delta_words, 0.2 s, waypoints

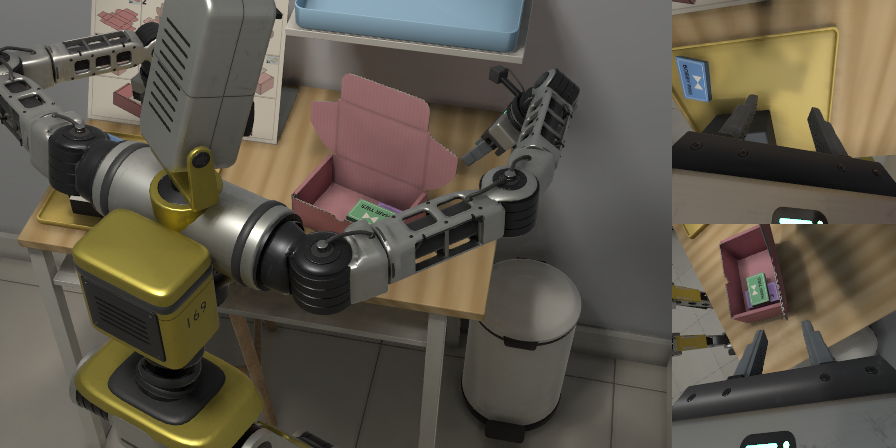R 238 1252 1433, -53 81 24, 53 10 84, 45. L -344 1347 1608, 0 100 0, 85 0 -53, 66. Base. Camera 1457, -1 71 71, 100 1 0

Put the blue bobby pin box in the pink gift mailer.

R right 0 tipaway 0 L left 49 down 1 away 21 tipaway 0
